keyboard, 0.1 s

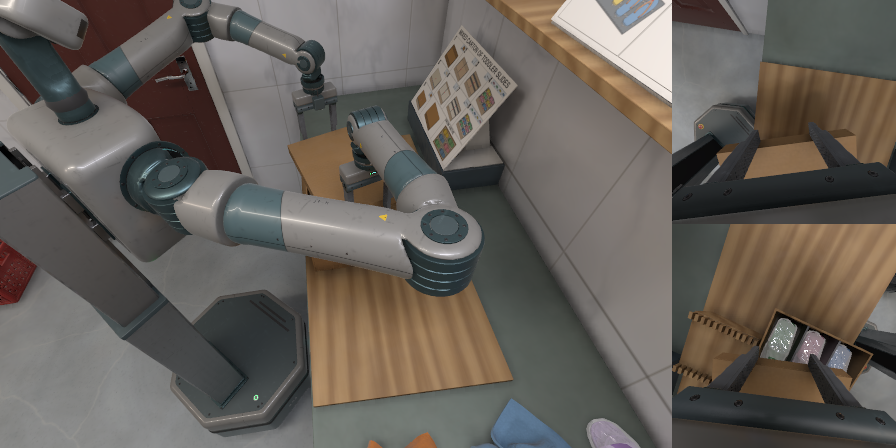R 34 656 593, 1 100 -1, -93 0 -38, 91. L -110 655 944, -1 100 1, 93 1 38, 90. Base. Camera 1631, -6 76 64, 100 8 0

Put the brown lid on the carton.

R> x1 L> x1 B 0 0 -0.7
